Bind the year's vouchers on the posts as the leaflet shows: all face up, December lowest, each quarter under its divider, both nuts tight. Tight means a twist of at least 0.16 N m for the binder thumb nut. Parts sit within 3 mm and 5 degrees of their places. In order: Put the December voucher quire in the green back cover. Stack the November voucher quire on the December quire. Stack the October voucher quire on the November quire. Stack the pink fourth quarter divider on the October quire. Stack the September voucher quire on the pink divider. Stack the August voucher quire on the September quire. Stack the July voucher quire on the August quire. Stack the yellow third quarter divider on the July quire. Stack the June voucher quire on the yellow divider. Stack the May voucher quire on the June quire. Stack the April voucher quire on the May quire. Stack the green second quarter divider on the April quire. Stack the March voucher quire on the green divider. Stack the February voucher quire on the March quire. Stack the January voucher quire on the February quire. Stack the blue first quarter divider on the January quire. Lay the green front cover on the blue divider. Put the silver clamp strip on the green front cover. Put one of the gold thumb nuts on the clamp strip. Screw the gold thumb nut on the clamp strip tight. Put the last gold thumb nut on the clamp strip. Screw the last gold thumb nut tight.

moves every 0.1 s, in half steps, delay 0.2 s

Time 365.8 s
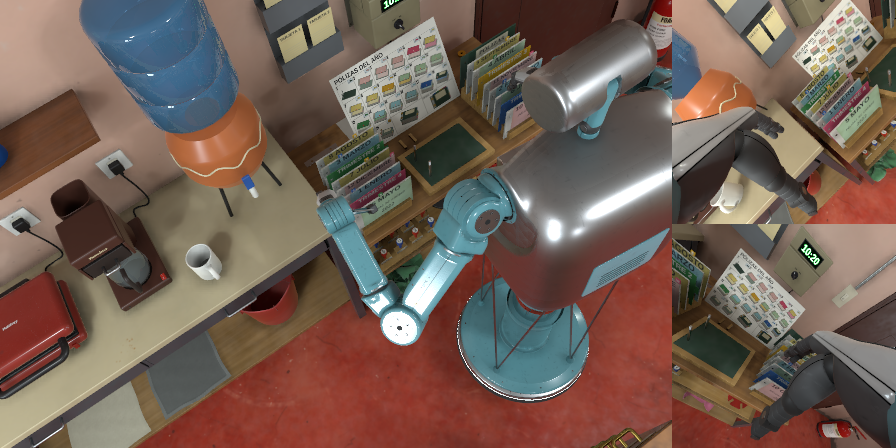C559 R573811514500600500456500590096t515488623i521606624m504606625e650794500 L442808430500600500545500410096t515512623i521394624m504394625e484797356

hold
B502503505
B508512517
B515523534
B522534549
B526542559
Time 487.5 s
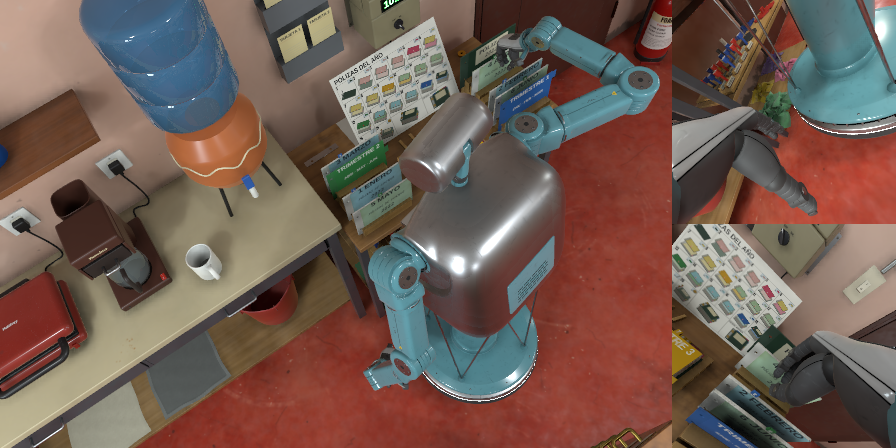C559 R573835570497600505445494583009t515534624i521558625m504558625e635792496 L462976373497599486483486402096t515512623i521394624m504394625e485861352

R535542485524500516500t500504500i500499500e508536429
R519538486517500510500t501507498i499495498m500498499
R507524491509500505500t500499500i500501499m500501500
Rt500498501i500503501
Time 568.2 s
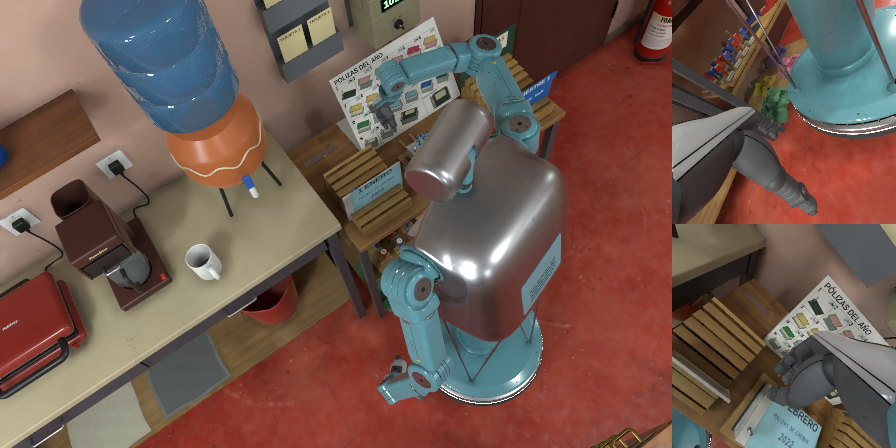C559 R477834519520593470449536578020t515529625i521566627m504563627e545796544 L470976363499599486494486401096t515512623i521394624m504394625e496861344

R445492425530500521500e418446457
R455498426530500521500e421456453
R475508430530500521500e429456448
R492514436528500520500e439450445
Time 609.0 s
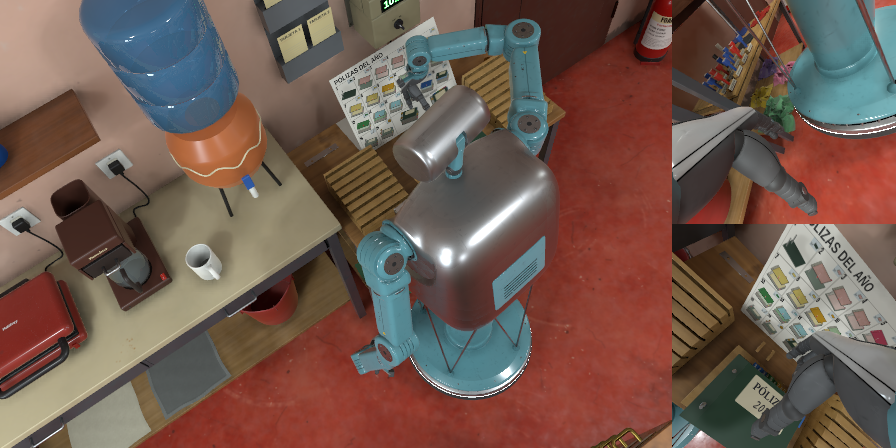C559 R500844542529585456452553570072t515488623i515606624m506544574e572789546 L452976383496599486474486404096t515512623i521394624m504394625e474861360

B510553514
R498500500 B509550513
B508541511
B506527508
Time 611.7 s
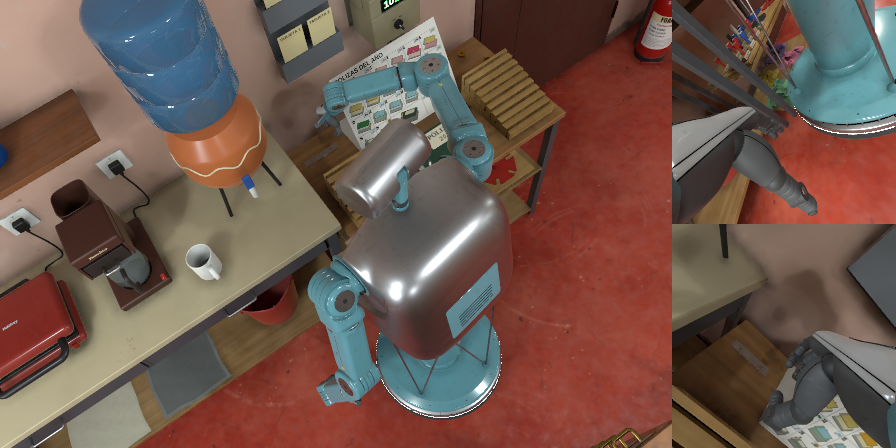C559 R428855539511598486444518581026t516518607i516575608m506544574e510794528 L426976362497599486480486403096t515512623i521394624m504394625e448861340

R451564519515502513500t500499500i500499500
R475584510t500504499i501495498m500500499e472542482
R490594505504500504500t500501500i500501500m500500501e480544484
R498594502t501501500i500502501m500500501e484548483
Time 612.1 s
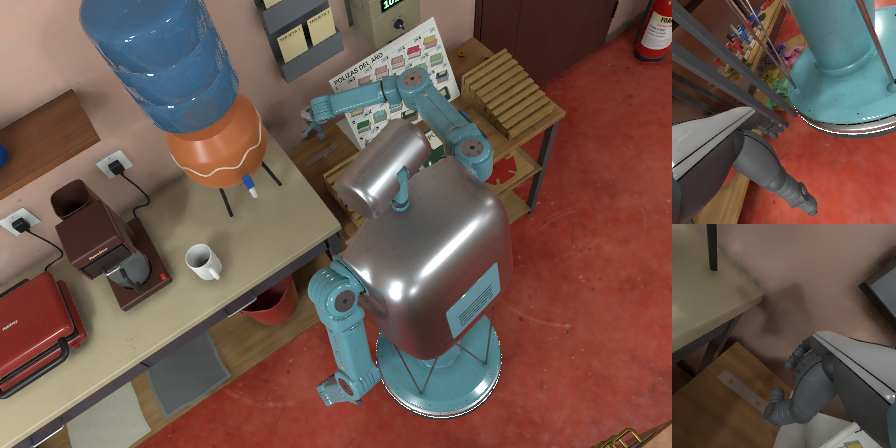C559 R414864545501600498444502583021t517521606i517571608m506544574e499801523 L426976362497599486480486403096t515512623i521394624m504394625e448861340

R500578500m500500501
R500554500
R500528498
R502510500
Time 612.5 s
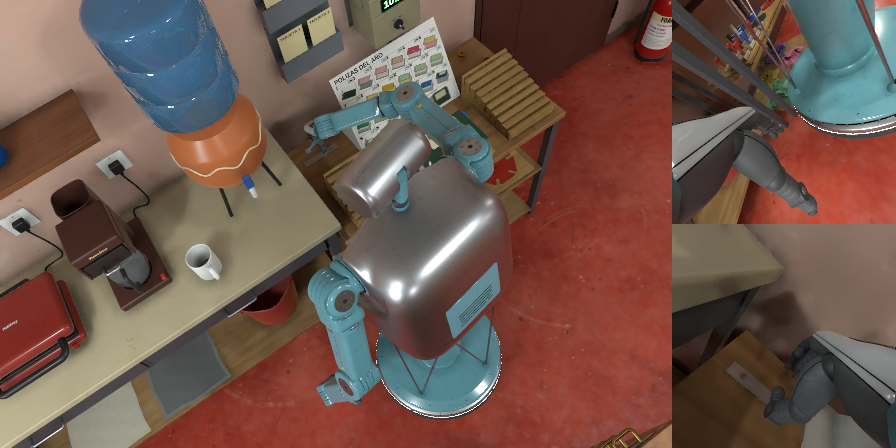C559 R412883546500600500444500583019t517523606i517571608m506544575e496810520 L426976362497599486480486403096t515512623i521394624m504394625e448861340

hold
hold
R500512500
R500524500
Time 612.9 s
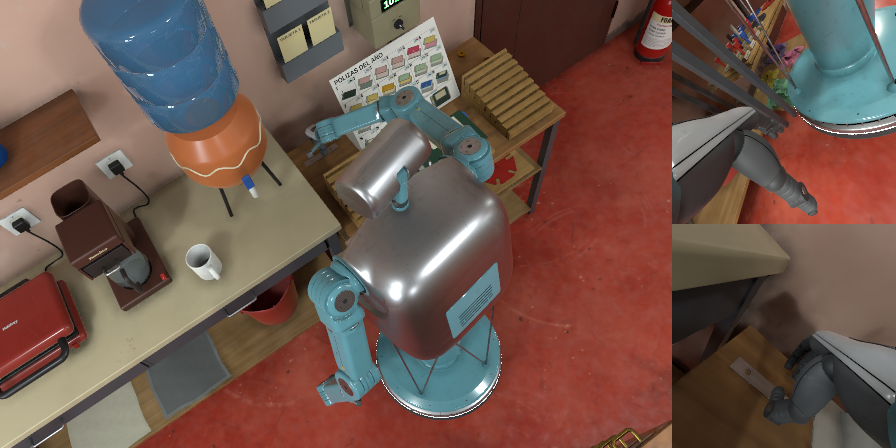C559 R413887545500600500444500583019t517523606i517571608m506544575e495813519 L426976362497599486480486403096t515512623i521394624m504394625e448861340

R498536500
R498540500
R500538500
R500528500
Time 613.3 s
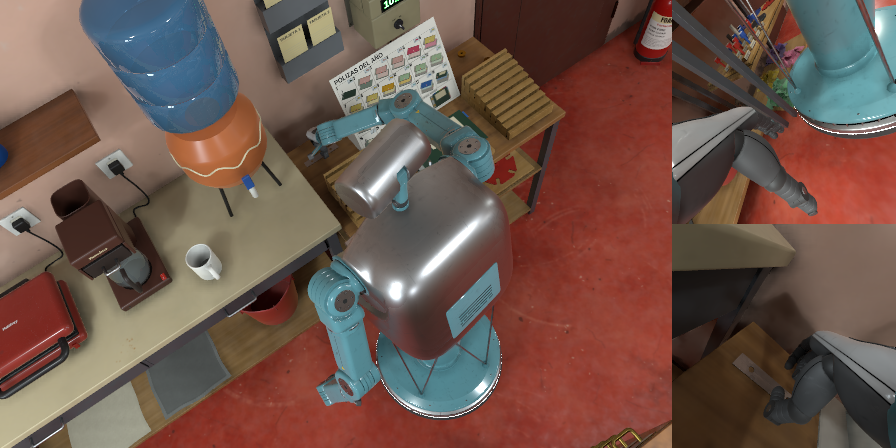C559 R412891545500600500444500583019t517523606i517571608m506544575e494815517 L426976362497599486480486403096t515512623i521394624m504394625e448861340

R500520500
R500514500
R500510502
hold
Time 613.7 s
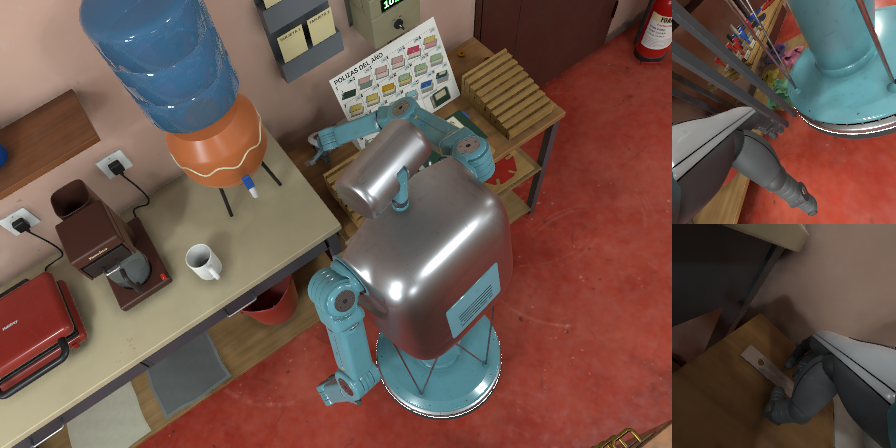C559 R412898545500600500444500583019t517523606i517571608m506544575e493819515 L426976362497599486480486403096t515512623i521394624m504394625e448861340

R500502500
Rt499500500
hold
Ri499500500
Rt500502500i500498500
Rt501504500i501495500
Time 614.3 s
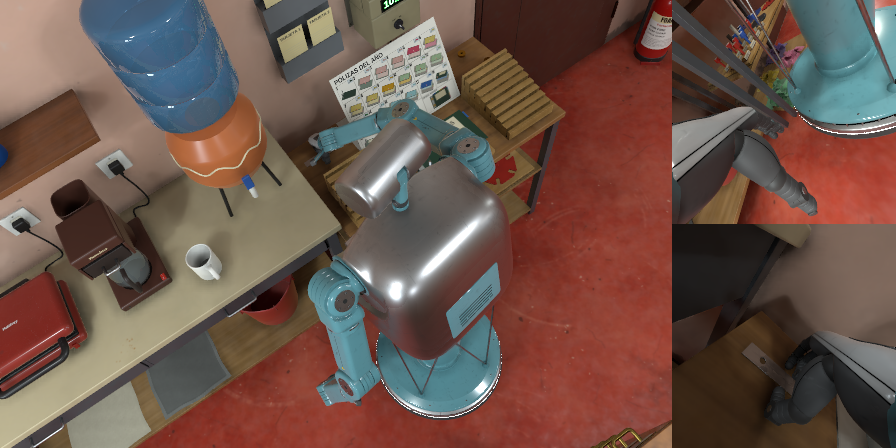C559 R412899546500600500444500583019t517523606i517571607m506544575e492820514 L426976362497599486480486403096t515512623i521394624m504394625e448861340

Rt501504500
Rt500503500i500495500
Rt500502500i500496500
Rt500502500i500496500
Rt501503500i500501500
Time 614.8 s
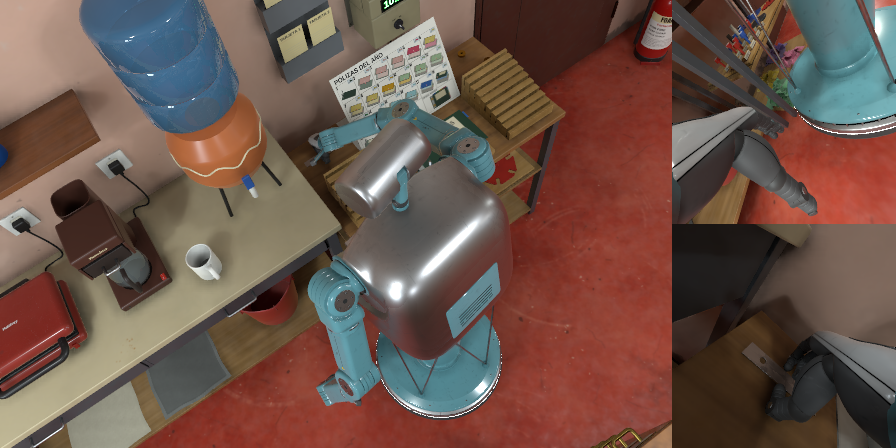C559 R412899546500600500444500583013t517527606i518566607m506544575e492820514 L426976362497599486480486403096t515512623i521394624m504394625e448861340

Rt500501500i500500501
Rt500502499i500497499m500500499
Rt500503498i501494498m500500497
Rt500502499i501496499
Rt500504498i501494498m500500497
Rt500505498i501493498m500500497
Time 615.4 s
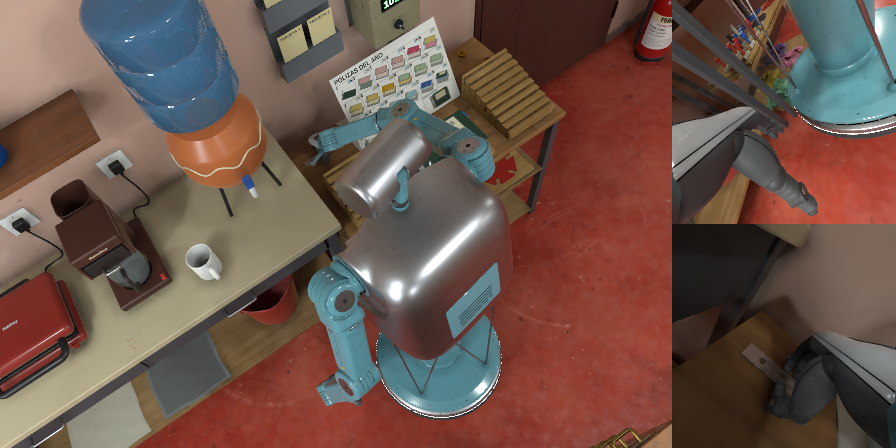C559 R412899546500600500444500583010t517529606i518564607m506544573e492820514 L426976362497599486480486403096t515512623i521394624m504394625e448861340

Rm500500497
Rt500506497i501492497m500500497
hold
R500498500t501507497i502491496m500500497
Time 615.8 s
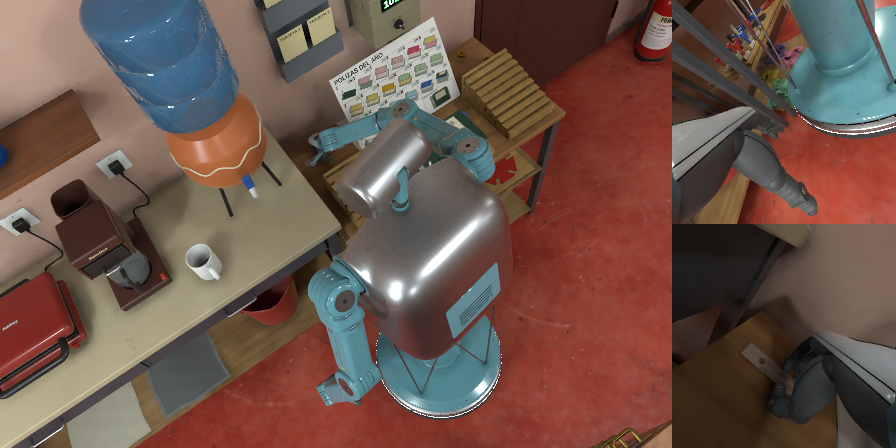C559 R412899546500600500444500583010t517529607i518564608m506544569e492820514 L426976362497599486480486403096t515512623i521394624m504394625e448861340

R500492500
R498484500t501509496i502490495m500501498
R500476500
R500456500t500510495i501490495m500501498
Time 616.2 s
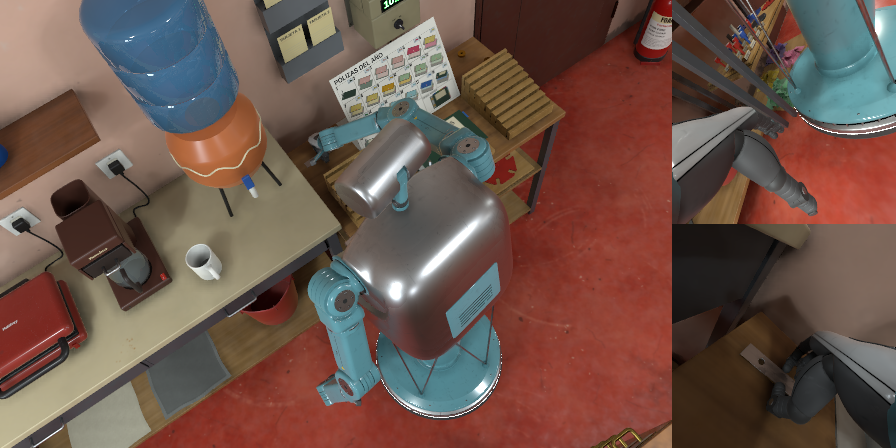C559 R412898546500600500444500583010t518529607i519563608m506544566e492820515 L426976362497599486480486403096t515512623i521394624m504394625e448861340

R500434502
R500420500
R500418500e512452521
R500418500e508450517
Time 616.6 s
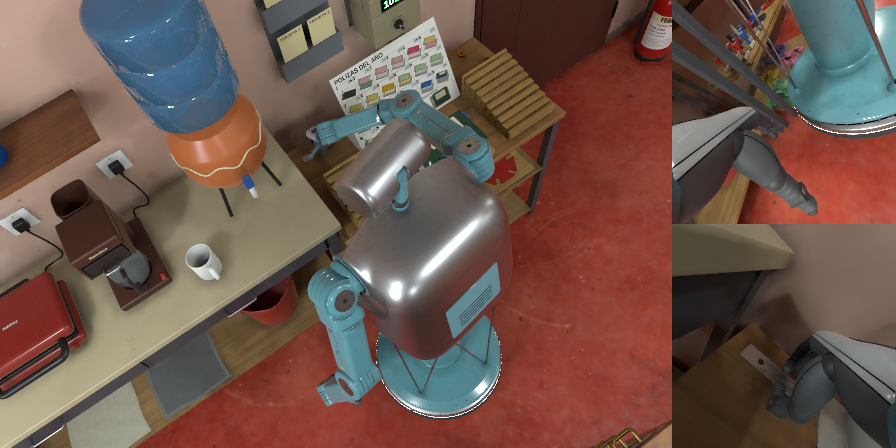C559 R412887546500600500444499583010t518529607i518563608m506545564e495815518 L426976362497599486480486403096t515512623i521394624m504394625e448861340

R500418500e509454515
R508418497498498498500e518456516
R519420492498494498500e530456521
R547434482500486498500
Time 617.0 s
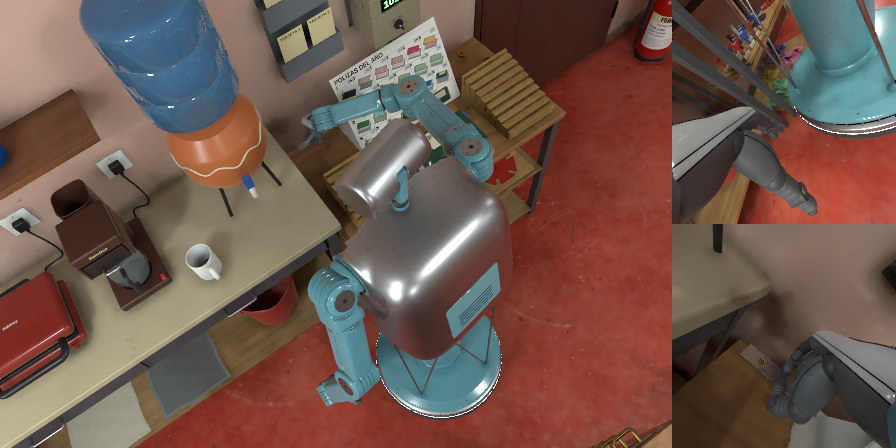C559 R413870545500600500444500583010t518529607i518563608m506545564e498805522 L426976362497599486480486403096t515512623i521394624m504394625e448861340

R573454469500476500500
R591472461500470500500
R597484459498468498500
R599488459498468498500e610484514
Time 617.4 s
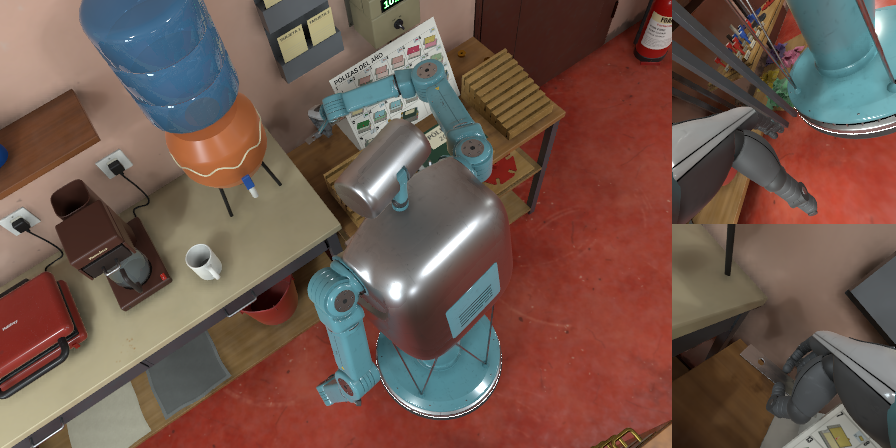C559 R424857541500600500434499575010t518529607i518563608m506545563e510798528 L426976362497599486480486403096t515512623i521394624m504394625e448861340

R599488459498468500500e609484504
R599492459498466500500e610490496
R595494463498462498500
R588498470498462498500
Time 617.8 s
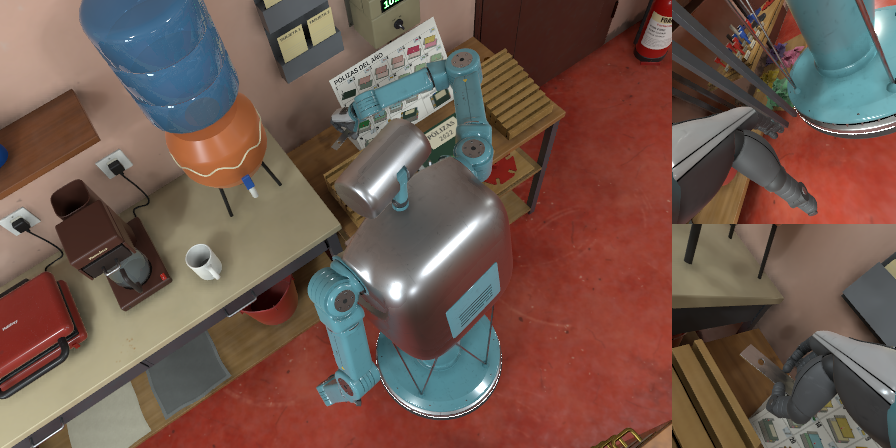C559 R445854532499600500418499558010t518529607i518563608m506545563e534795531 L426976362497599486480486403096t515512623i521394624m504394625e448861340

R580498475498460498500
R574502477500460498500
R569504482500460500500
R565506484498460500500
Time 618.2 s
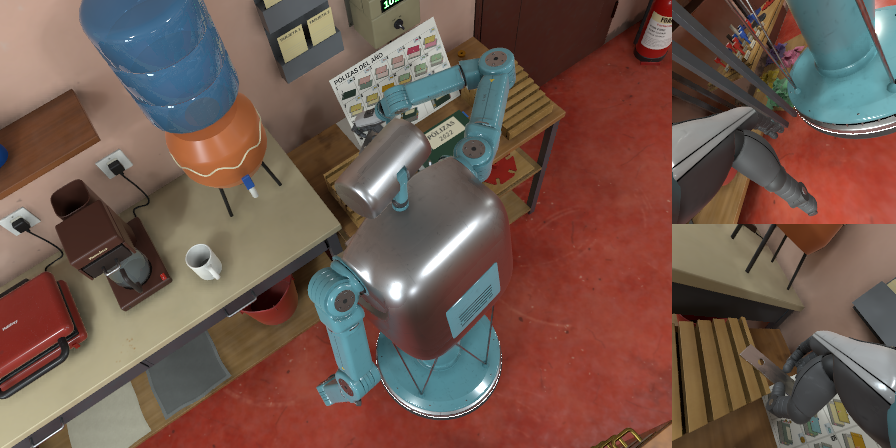C559 R463853525500600500405500532010t518529607i518563608m506545563e555794527 L426976362497599486480486403096t515512623i521394624m504394625e448861340

R561506488498460500500
R557506491498462500500
R555508491500462498500
R555508491500460498500
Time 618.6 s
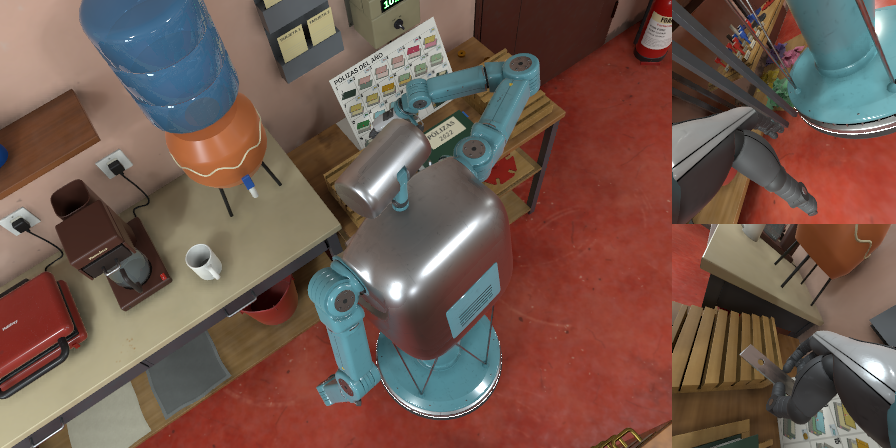C559 R476854522500600500400500504010t518529607i518563608m506545563e570794520 L426976362497599486480486403096t515512623i521394624m504394625e448861340

R555508491500460500500
R553508491500460500500
R554508493500460498500
R554512493500460498500
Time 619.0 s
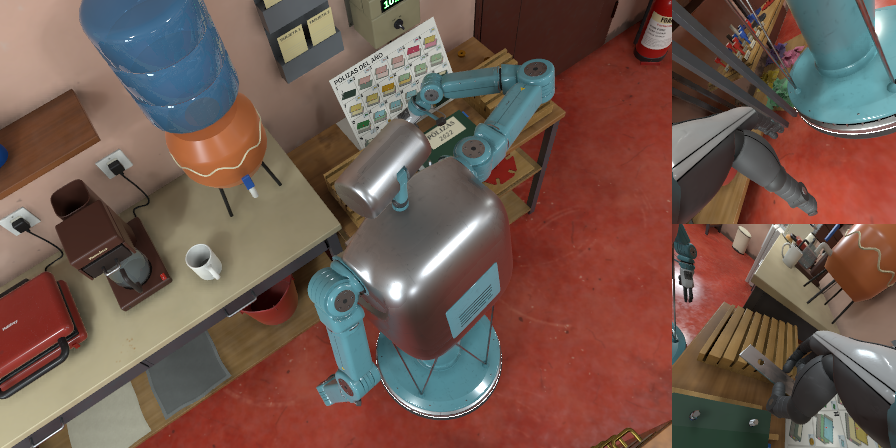C559 R488856520500600500403500476010t518529607i518563608m506545563e579795514 L426976362497599486480486403096t515512623i521394624m504394625e448861340

R551518491500462500500
R537532493500474500500
R520542498500486498500
R508538499
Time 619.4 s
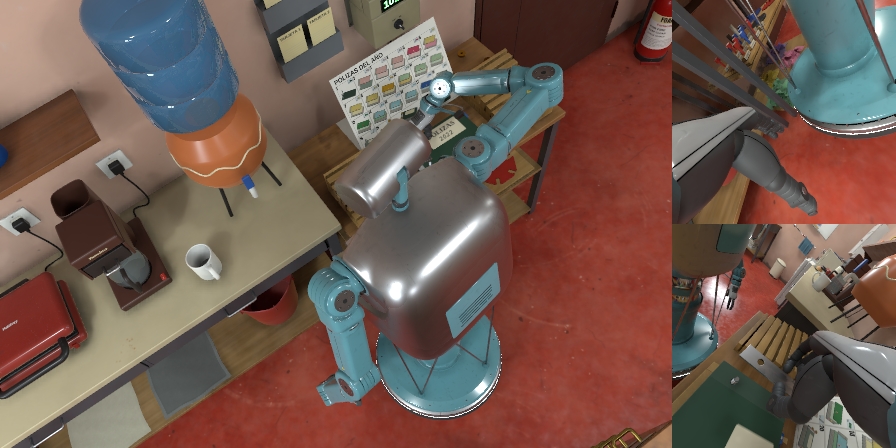C559 R499859518500600500413500450010t518529607i518563608m506545563e583795510 L426976362497599486480486403096t515512623i521394624m504394625e448861340

R502528500
R500514500500500500500
hold
hold
